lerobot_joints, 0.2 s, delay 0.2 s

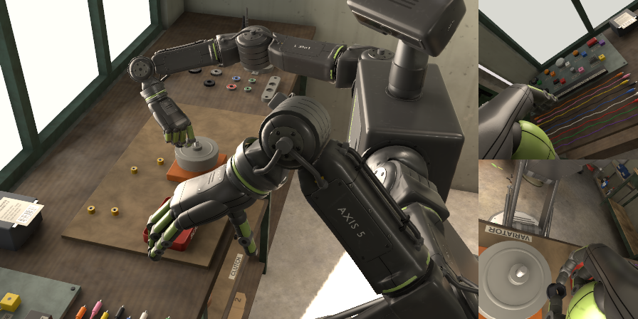R joints 89 26 -105 42 129 -103 -128, 523 -239 126, -1 -1 -100, -81 59 0, 6, tips 18 32 106, 20 61 108, 6 45 63, -10 43 55, -22 42 51. L joints 31 100 17 106 103 -98 19, 327 441 456, 0 0 -100, -100 0 0, 96, tips 15 12 123, 21 -106 124, 4 -106 125, -13 -107 122, -28 -104 102. Torso joints 397. Base. Camera 227 951 976, 9 -80 -59, -99 -12 1
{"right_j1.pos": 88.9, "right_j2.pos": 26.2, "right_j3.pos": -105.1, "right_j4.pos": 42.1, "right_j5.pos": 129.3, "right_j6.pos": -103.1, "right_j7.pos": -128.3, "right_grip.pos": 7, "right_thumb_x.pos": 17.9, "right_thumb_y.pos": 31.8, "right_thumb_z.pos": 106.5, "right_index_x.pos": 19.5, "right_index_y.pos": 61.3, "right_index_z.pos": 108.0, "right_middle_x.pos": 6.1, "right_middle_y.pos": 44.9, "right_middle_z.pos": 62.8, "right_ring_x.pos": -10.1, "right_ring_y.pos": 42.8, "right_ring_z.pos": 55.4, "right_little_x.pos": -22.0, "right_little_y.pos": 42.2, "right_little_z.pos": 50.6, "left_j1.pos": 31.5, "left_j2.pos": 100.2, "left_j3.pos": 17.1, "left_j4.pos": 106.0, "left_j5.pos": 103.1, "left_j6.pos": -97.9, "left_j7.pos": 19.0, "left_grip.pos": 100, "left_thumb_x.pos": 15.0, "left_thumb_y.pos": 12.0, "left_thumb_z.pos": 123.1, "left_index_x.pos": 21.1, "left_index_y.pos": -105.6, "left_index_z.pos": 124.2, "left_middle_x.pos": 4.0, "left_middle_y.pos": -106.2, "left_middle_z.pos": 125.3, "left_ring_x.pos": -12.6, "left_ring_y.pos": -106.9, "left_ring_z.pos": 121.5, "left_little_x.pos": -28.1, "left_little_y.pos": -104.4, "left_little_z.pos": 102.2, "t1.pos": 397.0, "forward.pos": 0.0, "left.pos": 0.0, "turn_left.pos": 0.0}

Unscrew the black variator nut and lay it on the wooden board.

{"right_j1.pos": 86.7, "right_j2.pos": 24.2, "right_j3.pos": -102.9, "right_j4.pos": 37.1, "right_j5.pos": 132.7, "right_j6.pos": -95.3, "right_j7.pos": -116.1, "right_grip.pos": 0, "right_thumb_x.pos": 18.9, "right_thumb_y.pos": 41.2, "right_thumb_z.pos": 102.2, "right_index_x.pos": 20.3, "right_index_y.pos": 50.9, "right_index_z.pos": 102.6, "right_middle_x.pos": 6.1, "right_middle_y.pos": 44.4, "right_middle_z.pos": 63.5, "right_ring_x.pos": -10.4, "right_ring_y.pos": 42.6, "right_ring_z.pos": 55.5, "right_little_x.pos": -21.4, "right_little_y.pos": 41.7, "right_little_z.pos": 51.1, "left_j1.pos": 31.4, "left_j2.pos": 100.3, "left_j3.pos": 17.1, "left_j4.pos": 106.0, "left_j5.pos": 103.1, "left_j6.pos": -97.9, "left_j7.pos": 19.0, "left_grip.pos": 100, "left_thumb_x.pos": 15.0, "left_thumb_y.pos": 12.0, "left_thumb_z.pos": 123.1, "left_index_x.pos": 21.1, "left_index_y.pos": -105.6, "left_index_z.pos": 124.2, "left_middle_x.pos": 4.0, "left_middle_y.pos": -106.2, "left_middle_z.pos": 125.3, "left_ring_x.pos": -12.6, "left_ring_y.pos": -106.9, "left_ring_z.pos": 121.5, "left_little_x.pos": -28.2, "left_little_y.pos": -104.4, "left_little_z.pos": 102.2, "t1.pos": 397.0, "forward.pos": -0.1, "left.pos": -0.2, "turn_left.pos": 0.0}
